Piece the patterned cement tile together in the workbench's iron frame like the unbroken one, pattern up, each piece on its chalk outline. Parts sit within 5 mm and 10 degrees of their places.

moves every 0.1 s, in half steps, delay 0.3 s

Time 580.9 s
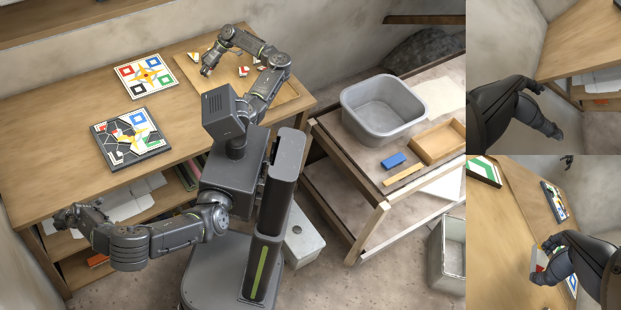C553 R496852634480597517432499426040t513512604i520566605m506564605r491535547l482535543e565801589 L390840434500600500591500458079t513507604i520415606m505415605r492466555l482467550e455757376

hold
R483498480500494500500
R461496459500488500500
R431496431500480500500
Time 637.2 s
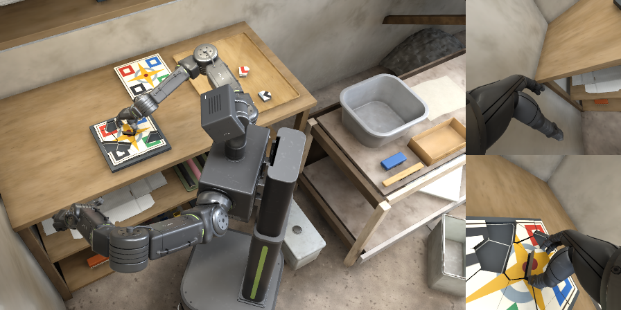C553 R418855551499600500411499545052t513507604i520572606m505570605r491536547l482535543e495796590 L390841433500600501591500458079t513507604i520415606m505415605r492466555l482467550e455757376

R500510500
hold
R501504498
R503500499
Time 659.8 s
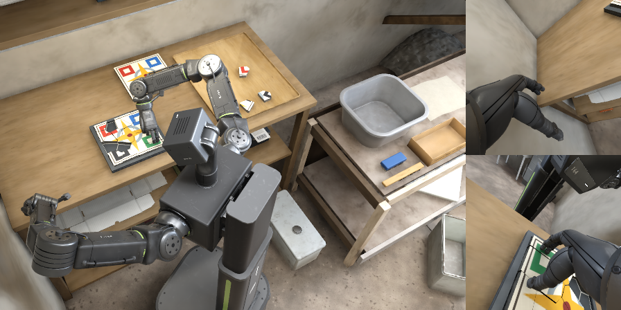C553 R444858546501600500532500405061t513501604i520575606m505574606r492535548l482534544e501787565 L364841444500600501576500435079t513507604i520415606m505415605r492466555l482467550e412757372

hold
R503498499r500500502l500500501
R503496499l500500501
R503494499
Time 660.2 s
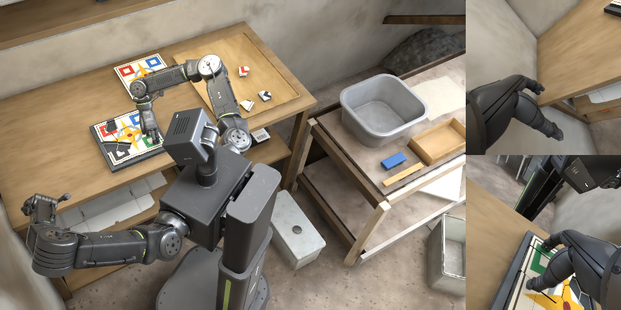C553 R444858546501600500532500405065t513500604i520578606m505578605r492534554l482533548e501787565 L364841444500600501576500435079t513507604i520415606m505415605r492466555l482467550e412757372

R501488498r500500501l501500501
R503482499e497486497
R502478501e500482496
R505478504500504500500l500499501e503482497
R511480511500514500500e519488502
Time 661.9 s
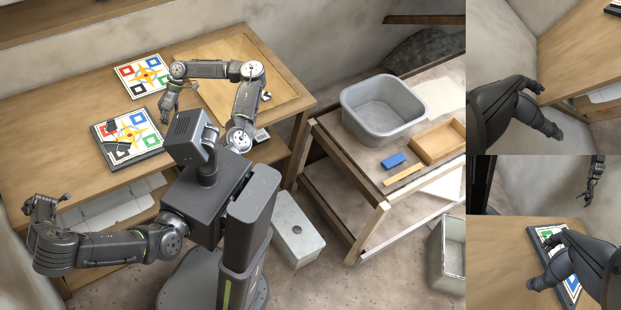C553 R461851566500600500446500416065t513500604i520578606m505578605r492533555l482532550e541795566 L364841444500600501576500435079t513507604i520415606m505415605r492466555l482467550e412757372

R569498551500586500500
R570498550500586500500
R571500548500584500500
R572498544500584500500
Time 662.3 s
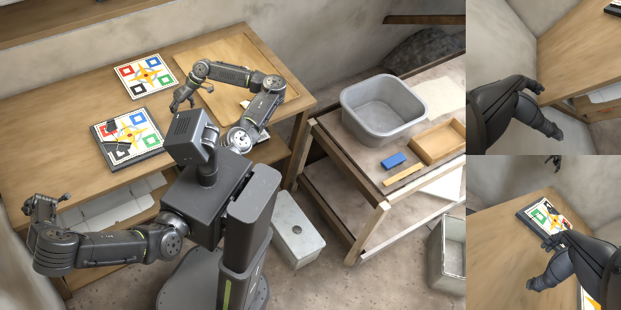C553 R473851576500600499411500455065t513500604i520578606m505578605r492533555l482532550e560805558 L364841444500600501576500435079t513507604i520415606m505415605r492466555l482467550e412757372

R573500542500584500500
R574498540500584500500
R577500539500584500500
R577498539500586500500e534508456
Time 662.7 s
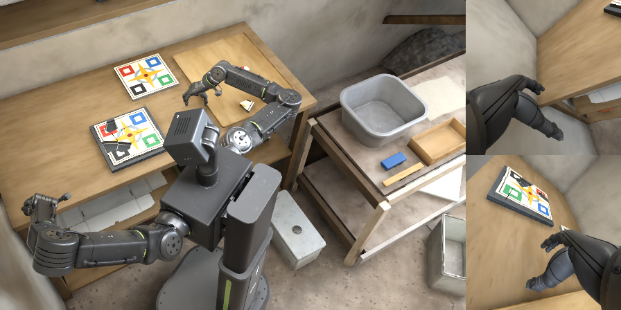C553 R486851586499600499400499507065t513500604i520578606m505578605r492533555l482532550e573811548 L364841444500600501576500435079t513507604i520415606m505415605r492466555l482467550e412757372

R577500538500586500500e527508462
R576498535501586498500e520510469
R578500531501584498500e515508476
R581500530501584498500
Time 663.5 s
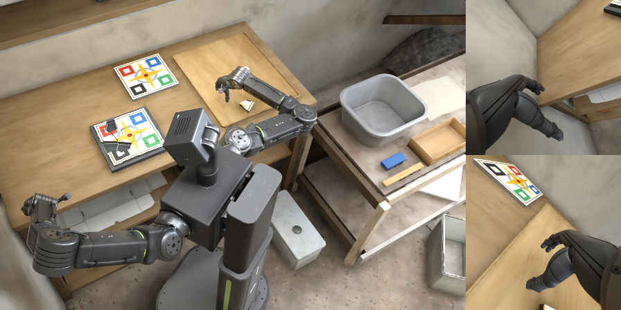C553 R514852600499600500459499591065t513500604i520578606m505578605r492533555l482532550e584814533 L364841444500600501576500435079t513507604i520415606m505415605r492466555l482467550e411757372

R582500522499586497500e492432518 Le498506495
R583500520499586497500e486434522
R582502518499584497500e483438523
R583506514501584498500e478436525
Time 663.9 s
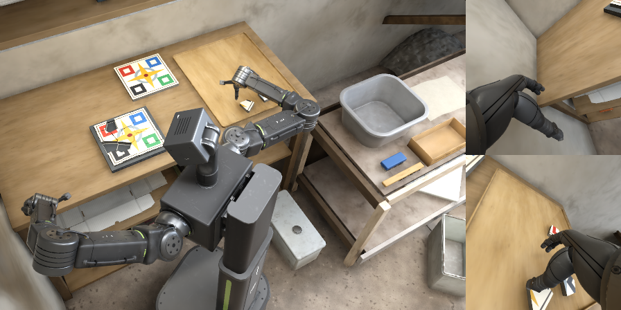C553 R529852605498600500512500599065t513500604i520578606m505578605r492533555l482532550e586805533 L364841444500600501576500435079t513507604i520415606m505415605r492466555l482467550e411757373

R584514512498584499500e470432530
R577520509498578499500e463438534
R569522508498570499500e464456533
R552520505501554498500e471474527
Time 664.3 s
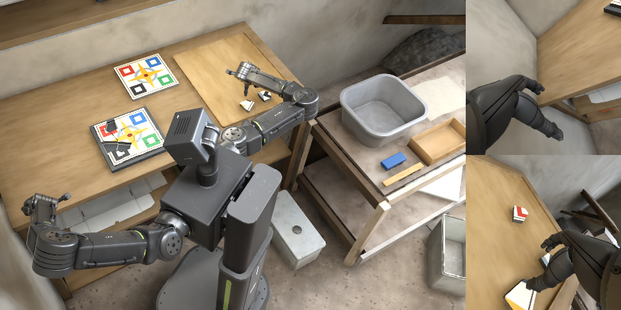C553 R544852609499600500561500580065t513500604i520578606m505578605r492533555l482532550e584794537 L364841444500600501576500435079t513507604i520415606m505415605r492466555l482467550e411757372

R540516502501540498500e478486521
R522510499501522498500
hold
R503498497500502500500
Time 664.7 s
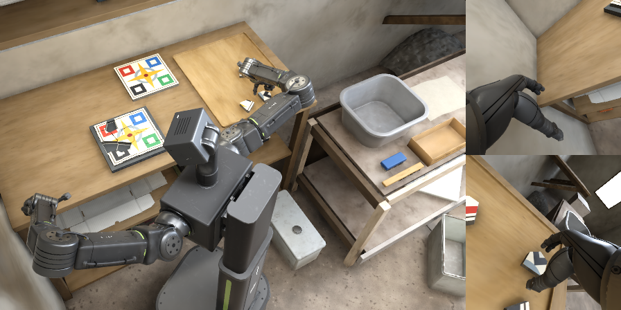C553 R557856611499600500589501546065t513500604i520578606m505578605r492533555l482532550e578785542 L364841444500600501576500435079t513507604i520415606m505415605r492466555l482467550e411757372

R501498498
hold
R499500497t500503500i500499500m500497500
R500508496t500506500i500497500m500495500
R500516496498502499500e492498508
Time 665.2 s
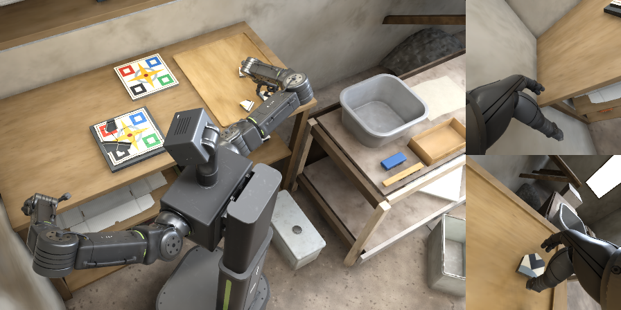C553 R560857611499600500593500537065t513500604i520578606m505578605r492533555l482532550e576784543 L364841444500600501576500435079t513507604i520415606m505415605r492466555l482467550e411757372

R500522496t500505500i500497500m500495500e489496511
R502522496t500505500i500497500m500495500e486494513
R501518498t500505500i500497500m500495500e486492512
R501510498t500505500i500497500m500495500
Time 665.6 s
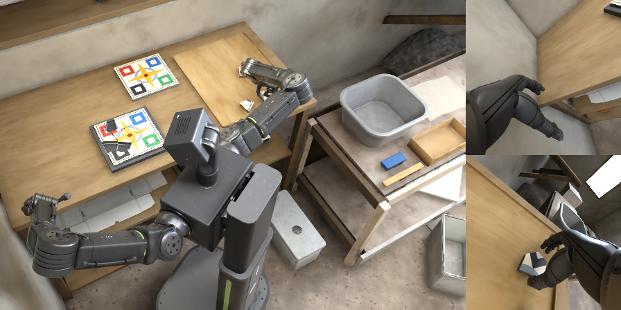C553 R559859611500600500593500536056t513506604i520575606m505573605r492533555l482532550e576784544 L364840444500600501576500435079t513507604i520415606m505415605r492466555l482467550e411757372

Rt500505500i500496500m500495500
Rm500495500
Rt500499500i500496500m500500499
Ri500496500m500501500
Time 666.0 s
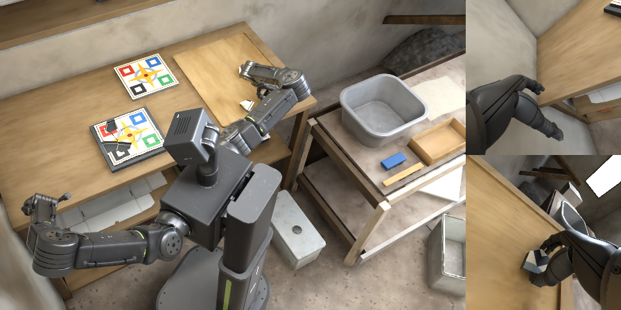C553 R559862611500600499593500536046t513511604i520572606m505568605r492533555l482532550e574783546 L364841444500600501576500435079t513507604i520415606m505415605r492466555l482467550e411757372

Rt500501500i500501500m500498500
Rt500509499i500499499m500495499r500500499l500501499
Rt501515498i500496499m500492498r500500497l501500498
Rt501517498i500493499m500492498
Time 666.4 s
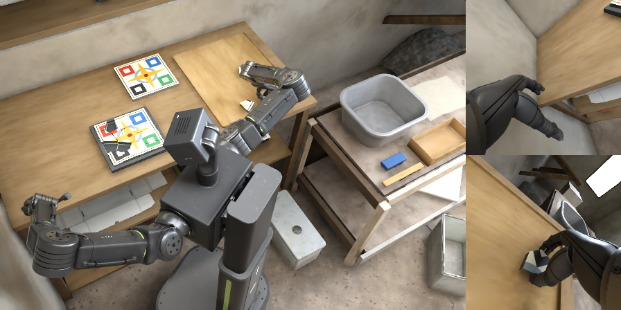C553 R559862611500600499593500536046t513509604i520569606m505567605r492533555l482532550e573783546 L364841444500600501576500435079t513507604i520415606m505415605r492466555l482467550e411757372

Rt501515498l501500498
R501496498t501516498i499492500m500491498r500500498l501500498
R501486498r500500498
R501476498r500500498l500500498e497482497
R499464497500498500500e497470492
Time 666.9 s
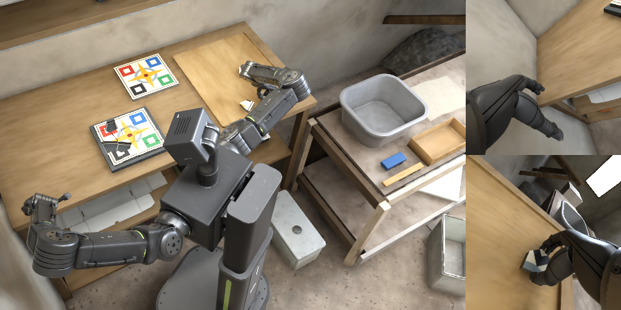C553 R559862611500600499593500536042t513512604i520569605m505566605r492533553l483533548e573783546 L364841444500600501576500435079t513507604i520415606m505415605r492466555l482467550e411757372

R493458495500494500500r500500498l500500498e492464494
R479458493500484500500e493460491
R462462492500472500500e488458493
R440470487502458501500r500501498l500501499e484452491
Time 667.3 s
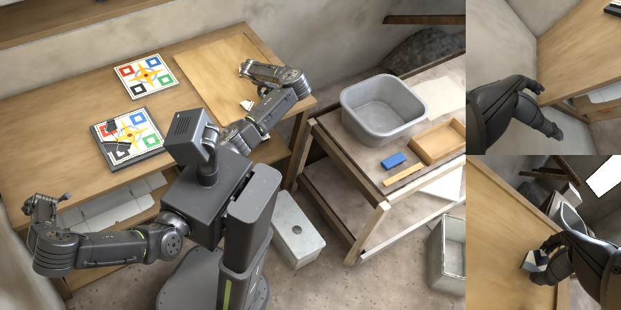C553 R559859611500600499593500536042t513512605i520568605m505565605r492533551l482533546e573780545 L364841444500600500576500435079t513507604i520415606m505415605r492466555l482467550e411757372

R420478483502444501500e486460492
R401486477500430500500
R389494474499420502500
R384498470499416502500i500493499r500501499l500501499
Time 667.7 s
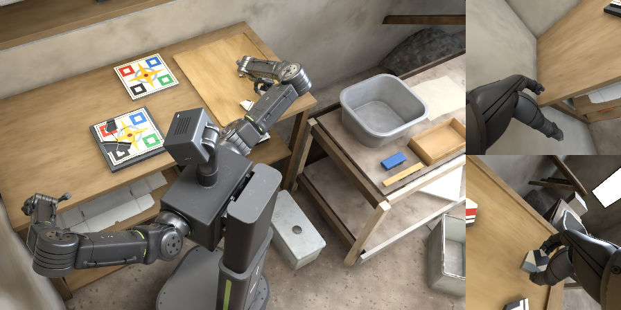C553 R553853610500600499587500550042t513512605i520568606m505565605r492533549l482533545e571772544 L364841444500600500576500435079t513507604i520415606m505415605r492466555l482467550e411757372

R384498466499414502500
R385498464499414502500
R384498461501414503500
R385498459501414503500t500516497r499501500
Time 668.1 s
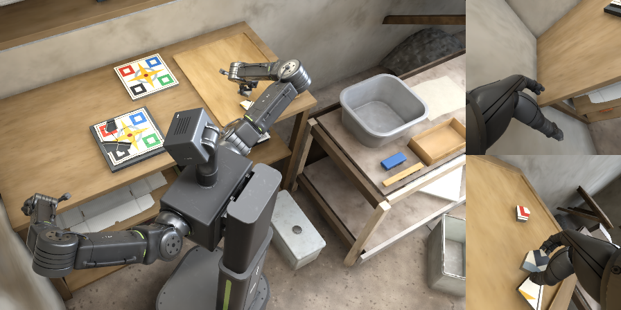C553 R534851606500600499555500584042t513512605i520568605m505565605r492534548l482534544e570769542 L364841444500600500576500435079t513507604i520415606m505415605r492466555l482467550e411757372

R386498456501414503500
R389498455499414502500
R389498450499414502500
R391498449499416502500
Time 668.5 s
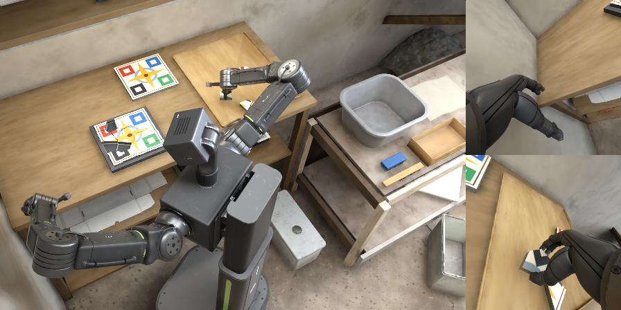C553 R513851599501600500504500600042t513512605i520568605m505565605r492535547l482535543e570770543 L364841444500600501576500435079t513507604i520415606m505415605r492466555l482467550e411757372

R390498446499416502500
R393498445501414503500
R393496441500414504500
R395496440498414504500
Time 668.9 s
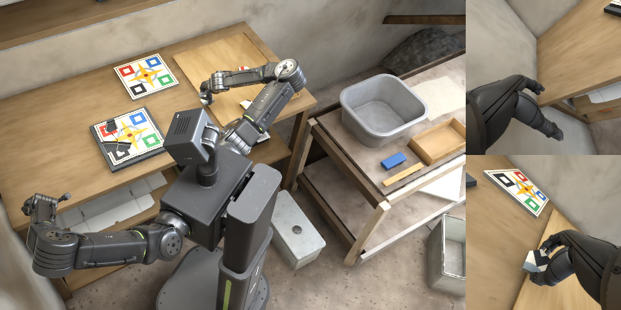C553 R493851591501600499453501588042t512512604i520568605m505565605r491536547l482535543e567772547 L364841444500600501576500435079t513507604i520415606m505415605r492466555l482467550e411757372

R396496438499414502500
R398498434499414502500t502516497
R398498432498414504500
R401498431498416504500
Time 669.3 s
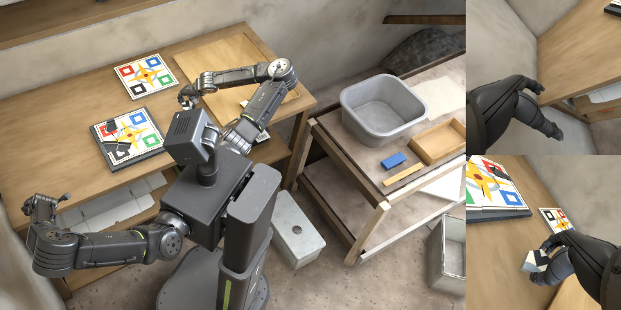C553 R474851580501600500415501552042t512512604i520568605m505565605r491536547l482535543e562779554 L364841444500600501576500435079t513507604i520415606m505415605r492466555l482467550e411757372

R403498428498416504500e399672528
R404498424501416503500e377642519
R404496420501414503500e362598513
R407496419501414503500e359554509
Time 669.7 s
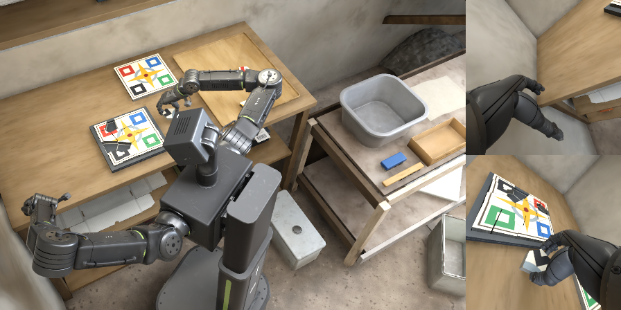C553 R455851568501600499400501501042t513512604i520568605m505565605r491536547l482535543e552802562 L364841444500600501576500435079t513507604i520415606m505415605r492466555l482467550e411757372

R409496418499414502500e356520506
R412500416501414503500e358498500
R414506415501416503500e360484492
R423510421501424503500e369476485
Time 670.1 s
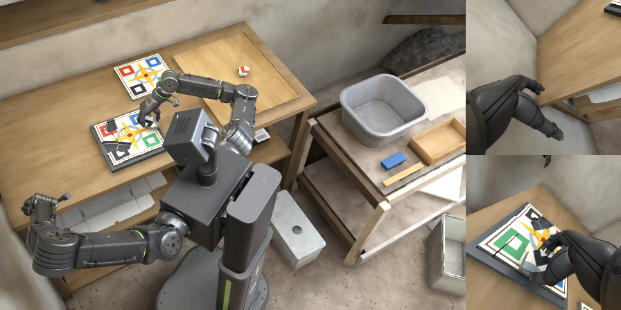C553 R438851555500600499413500450042t513512604i520568605m505565605r491536547l482535543e529823565 L364841444500600500576500435079t513507604i520415606m505415605r492466555l482467550e411757372

R434514430502434501500e384470481
R452512445502448501500e408470480
R465508459501462503500e433468484
R482504477499478502500
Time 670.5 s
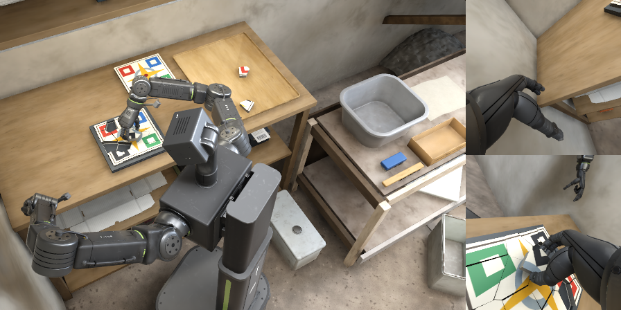C553 R422852540500600499450499413042t513512604i520568605m505565605r491536547l482535543e504821564 L364841444500600501576500435079t513507604i520415606m505415605r492466555l482467550e412757372

hold
hold
hold
hold
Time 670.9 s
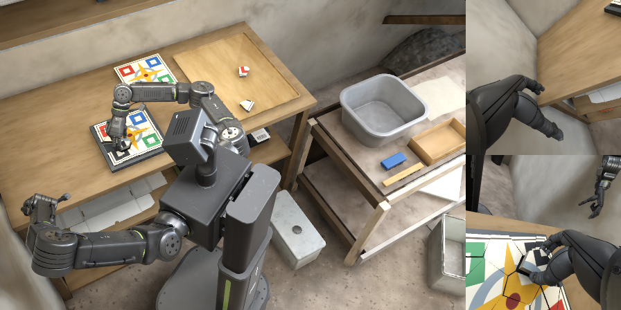C553 R414854531500600500476500403042t513512604i520568605m505565605r491536547l482535543e491816561 L364841444500600501576500435079t513507604i520415606m505415605r492466555l482467550e412757372

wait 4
R502502501503498499500
R501504503e492492499
R499506502e494488499
R499506502e496488500
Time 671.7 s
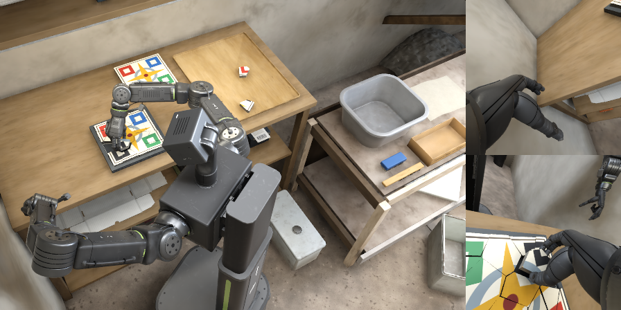C553 R414855531500600499476499403042t513512604i520568605m505565605r491536547l482535543e491816561 L364841444500600501576500435079t513507604i520415606m505415605r492466555l482467550e412757372

R502508501e497492501
R503510499e496494500
R504510500e499492502
R507508499e499492502
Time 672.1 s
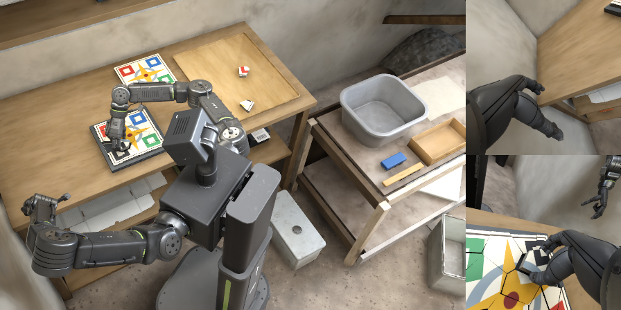C553 R414856532500600500477501403042t513512604i520568605m505565605r491536547l482535543e490814561 L364841444500600501576500435079t513507604i520415606m505415605r492466555l482467550e412757372

hold
hold
hold
hold
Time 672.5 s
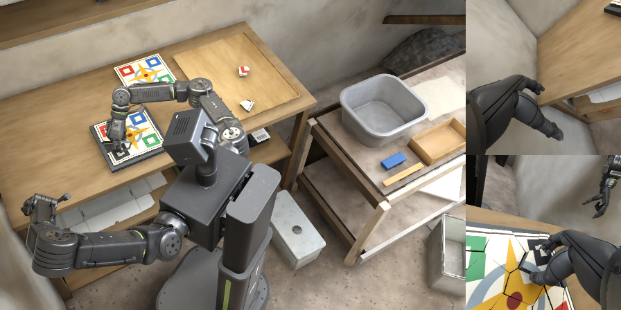C553 R415858532500600500477500403042t513512604i520568605m505565605r491536547l482535543e490813561 L364841444500600501576500435079t513507604i520415606m505415605r492466555l482467550e412757372

Rt500508499i500496500m500496499
Rt499500500i500499500m500499500
Rt500499500i500501500m500501500e496492500
Rt500499500i500502500m500502500
Rt500499500i500503500m500503500
Rt500498500i500503500m500503500
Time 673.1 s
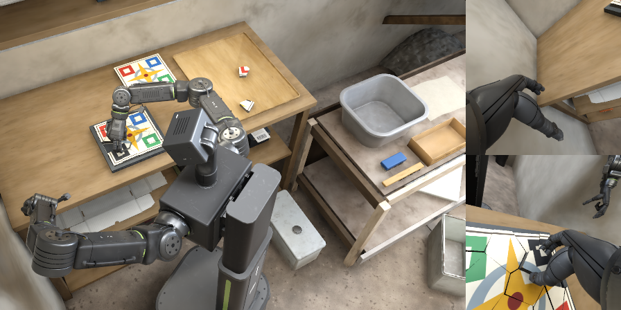C553 R415858532500600500477500403043t513511604i520569605m506566605r491536547l482535543e491813562 L364841444500600501576500435079t513507604i520415606m505415605r492466555l482467550e412757372

Rt500492500i500508500m500509500r500499503l500499503
Rt500489500i500509500m500511500
Rt500491500i500506500r501498504l501498503
Rr500499505l501499504
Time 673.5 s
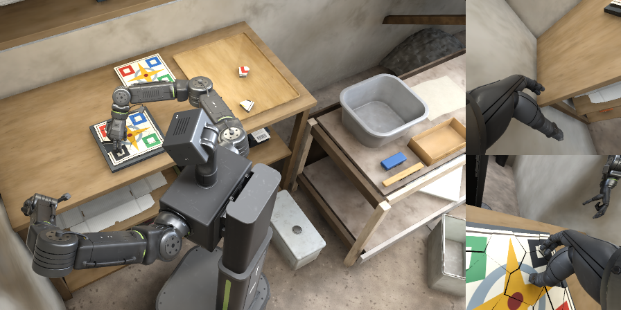C553 R415858532500600500477500403048t513509604i520571605m506568605r491536547l482535543e491811562 L364841444500600501576500435079t513507604i520415606m505415605r492466555l482467550e412757372

hold
hold
Rr500500502l500500501
Rl500500501
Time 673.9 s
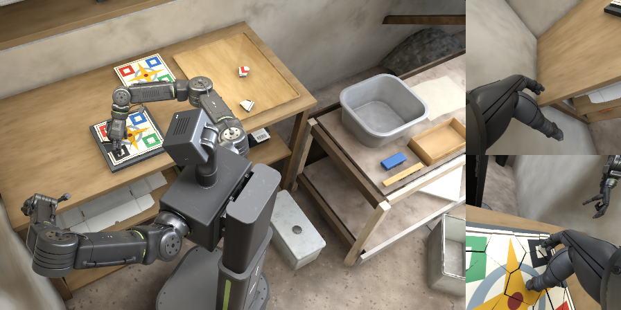C553 R415858532500600500477500403067t513499604i520579605m506579605r492534552l482533547e491811562 L364841444500600501576500435079t513507604i520415606m505415605r492466555l482467550e412757372

R503496499
hold
R502490501
R502486501
R502480501
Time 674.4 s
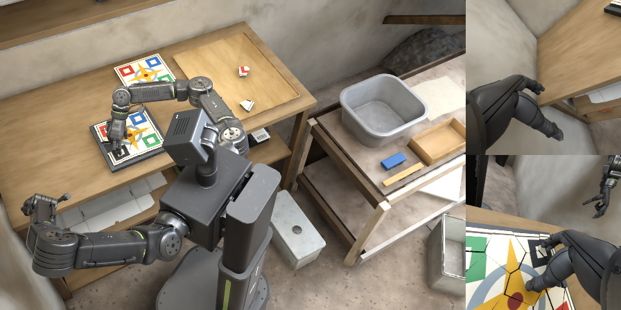C553 R415858532500600500477500403068t513499604i520579605m506579605r492534555l482533550e491811562 L364841444500600501576500435079t513507604i520415606m505415605r492466555l482467550e412757372

R504478502500502500500
R511478509500510500500
R519480521500520500500
R534484538500534500500
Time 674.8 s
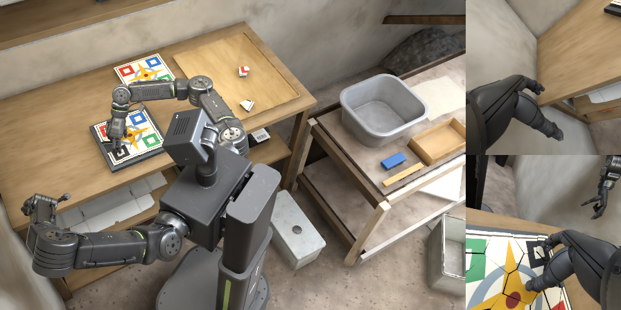C553 R415855532500600500477500403068t513499604i520579605m506579605r492534555l482533550e491811562 L364841444500600501576500435079t513507604i520415606m505415605r492466555l482467550e412757372

R548486555499550502500
R563490571499564502500e610484528
R575494580499574502500
R583498581498580499500
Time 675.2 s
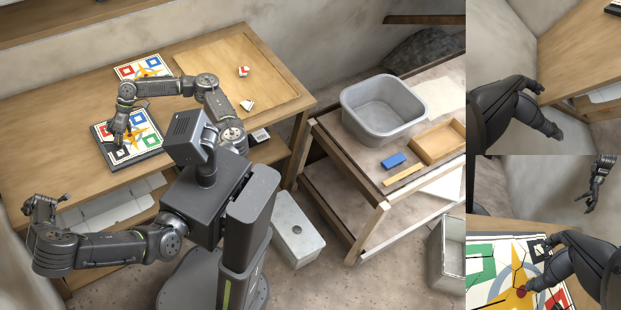C553 R418852537500600501463501407068t513499604i520579605m506579605r492534555l482533550e496809564 L364841444501600501576500435079t513507604i520415606m505415605r492466555l482467550e412757372

R587500581498584499500
R591500578500584500500
R592498574500584500500
R596498571500582500500
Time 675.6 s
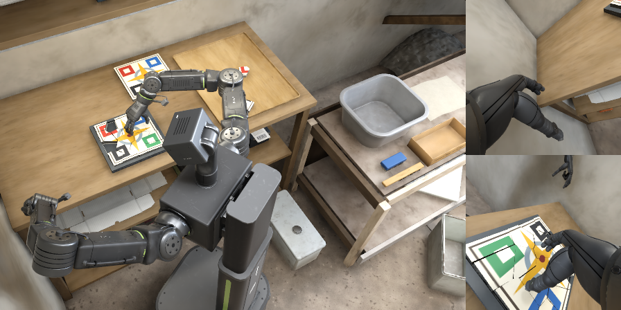C553 R432851551500600500425500434068t513499604i520579605m506579605r492534555l482533550e518806569 L364841444500600501576500435079t513507604i520415606m505415605r492466555l482467550e412757372

R596498570500582500500
R600500567500584500500
R602498561500584500500
R604498558500584500500
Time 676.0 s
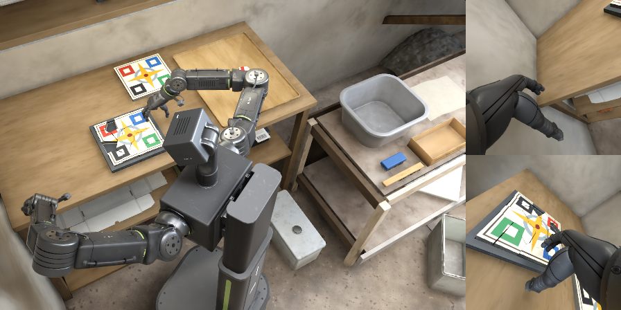C553 R448851565500600500402500481068t513499604i520579605m506579605r492534555l482533550e542803566 L364841444501600501576500435079t513507604i520415606m505415605r492466555l482467550e412757372

R605498554500584500500
R606498552498584499500e571486452
R608498548498584499500e562494452
R609500545500584500500e555492452
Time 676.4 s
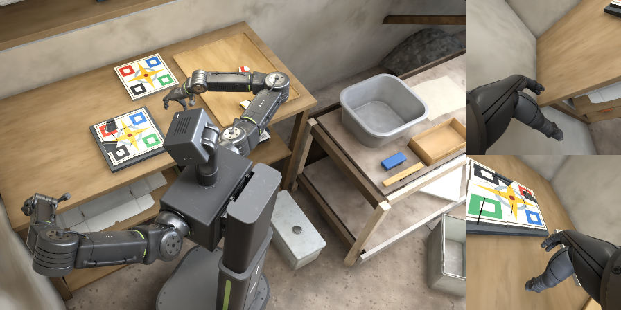C553 R467851577499600500406499533068t513499604i520579605m506579605r492534555l482533550e560798558 L364841444500600501576500435079t513507604i520415606m505415605r492466555l482467550e412757372

R613500542501584498500e548490455
R615500536501584498500e540490458
R615498532500584500500e536492461 Le497504497
R616500528500584500500e532494461
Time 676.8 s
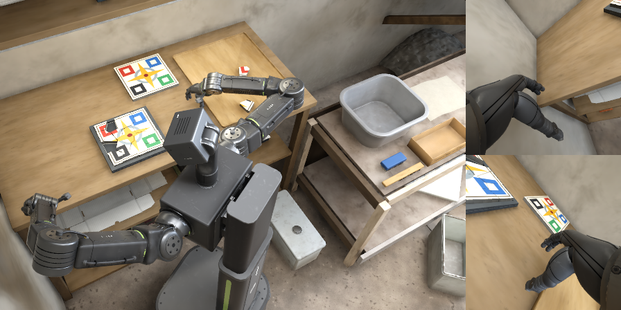C553 R486851586499600500435499576068t513499604i520579605m506579605r492534555l482533550e573796549 L364841444500600501576500435079t513507604i520415606m505415605r492466555l482467550e411757372

R618500524499584497500e525490467
R619502521499586497500e518476473
R618508518499586497500e508456482
R614516514499582497500e498446490
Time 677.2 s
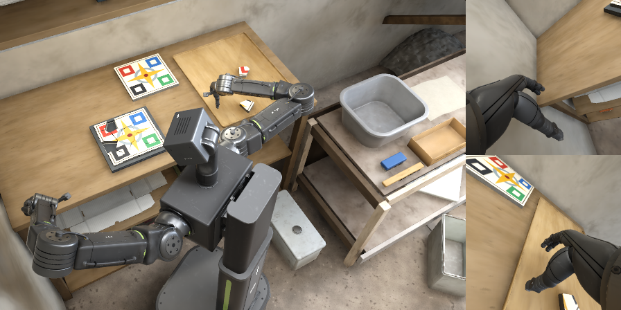C553 R507851592499600500482499598068t513499604i520579605m506579605r492534555l482533550e580794541 L364841444500600501576500435079t513507604i520415606m505415605r492466555l482467550e411757372

R603522509498574499500e491442496
R587522505500560500500e490452498
R565520500501546498500e488462503
R544512499501530498500e489474504
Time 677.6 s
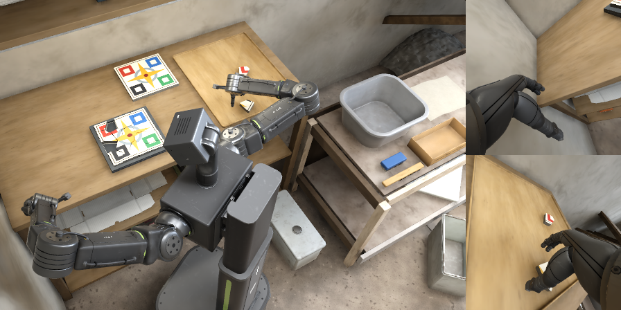C553 R528853596499600500534500594068t513499604i520579605m506579605r492534556l482533550e583788536 L364841444500600501576500435079t513507604i520415606m505415605r492466555l482467550e411757372

R522506499499516497500e491486507
hold
hold
hold
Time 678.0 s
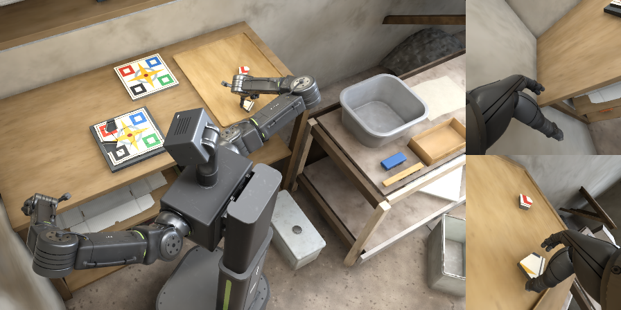C553 R539857597499600501558500582068t513499604i520579605m506579605r492534556l482533550e581780536 L364841444500600501576500435079t513507604i520415606m505415605r492466555l482467550e411757372

R501510498t500505500i500495500m500495500
R501520498e491496511
R500526500t500505500i500495500m500495500e484494517
R500524500t500505500i500495500m500495500e485492515
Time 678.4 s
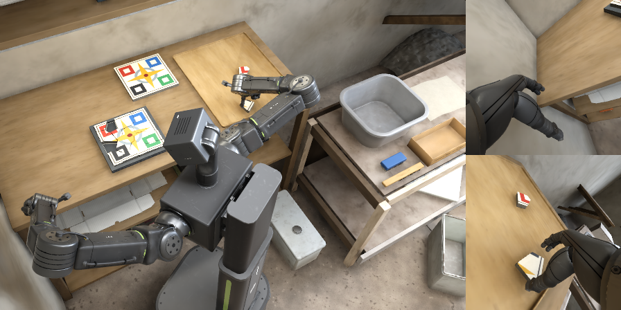C553 R539857597500600500559500581068t513499604i520579605m506579605r492534556l482533550e581780536 L364841444500600501576500435079t513507604i520415606m505415605r492466555l482467550e411757372

R501518498t500505500i500495500m500495500
Rt500505500i500495500m500495500
R501504498499502502500t499505500i500495500m500495500
R501500498t499505500i500495500m500495500
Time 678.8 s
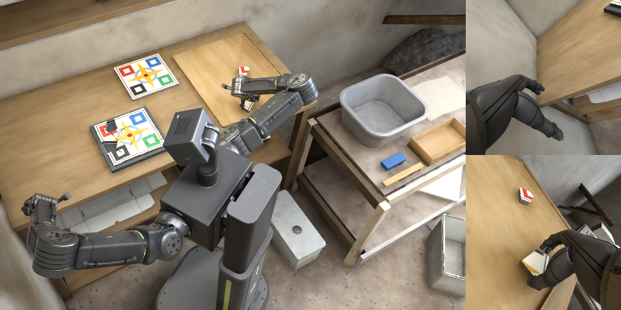C553 R539861597500600500559500581055t513505604i520572605m506572605r492534556l482533550e579779539 L364841444500600501576500435079t513507604i520415606m505415605r492466555l482467550e411757372

Rt499500500i500495500m499500500
Rt500499500i500495500m500501500
Rt500505500i499499500m500497500
Rt501512499i499497499m500494499r500500498l500500498
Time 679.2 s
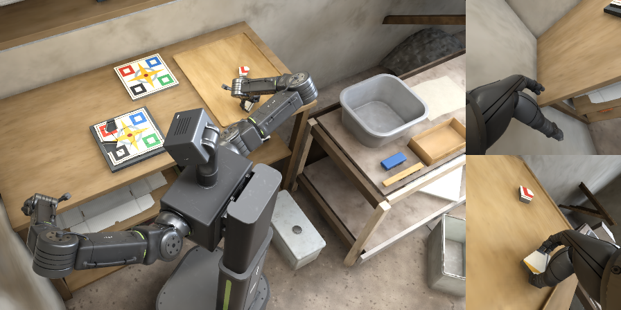C553 R539862597500600499559501580047t513508604i520567605m506569605r492534556l482533550e578779539 L364841444500600501576500435079t513507604i520415606m505415605r492466555l482467550e411757372

Rt501518498i499495499m500492498l501500498
Ri500493499r500500497
Rt501517498i500492499m500491498l501501498
Rr500500498
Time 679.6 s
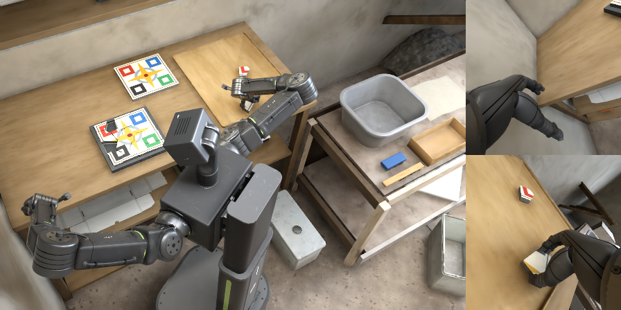C553 R539862597500600499559501580046t513509604i520566605m505568605r492534555l482533549e578779539 L364841444500600501576500435079t513507604i520415606m505415605r492466555l482467550e411757372

R501488498i499492499r500500498l500500498
R501476498
R501464498r500500498l500500498
R502458496e502476486
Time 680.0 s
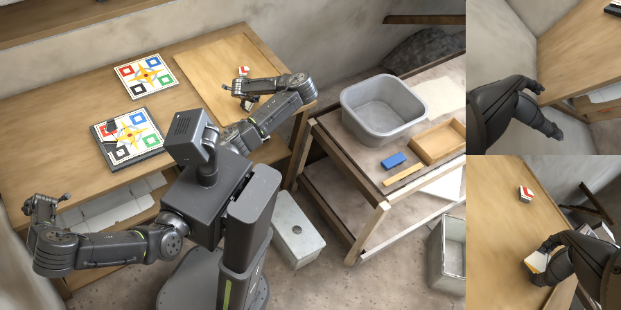C553 R539862597500600499559501580044t513510604i520565605m506568605r492534552l483534547e578779539 L364841444500600501576500435079t513507604i520415606m505415605r492466555l482467550e411757372

R501456498r500500498l500501498e497468488
R501460498e496470489
R501470498e494476493
R501480498r500501499l500501499e496480494
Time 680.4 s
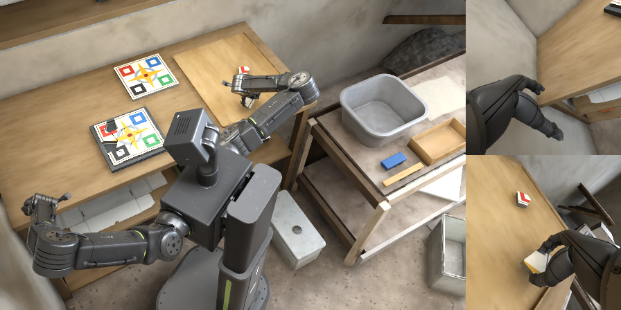C553 R539856597499600500560501580044t513510604i520565605m506568605r492533550l482533545e579777537 L364841444500600501576500435079t513507604i520415606m505415605r492466555l482467550e411757372

hold
R501494498
hold
Rr500501499
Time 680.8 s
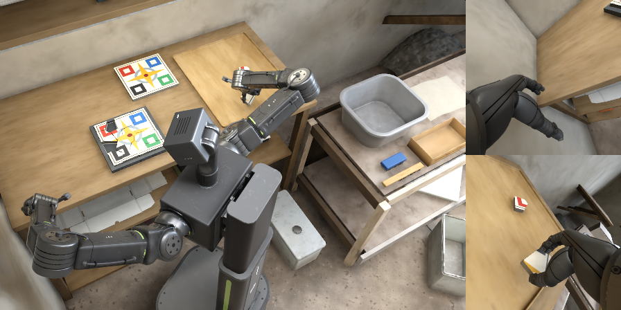C553 R539851597500600499559501580044t513510604i520565605m506568605r492534548l482535543e578772536 L364841444500600501576500435079t513507604i520415606m505415605r492466555l482467550e411757372

hold
B500500501
B500497508
B499492520
B498487534
B497482547
